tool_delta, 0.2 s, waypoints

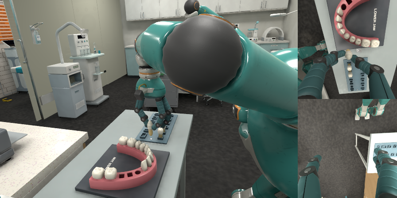R 210 139 1011, 0 100 0, -30 0 -95, 126, tips 0 -75 146, 12 74 147, -12 74 147. L -6 271 533, -1 100 1, -89 -1 45, 21, tips 0 17 146, 12 -12 147, -12 -31 147. Base. Camera 391, -2 34 94, 100 6 0

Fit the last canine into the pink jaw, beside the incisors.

R500500500i500500500m500500500 L551491499501501512485t500497499i500504499m500500500
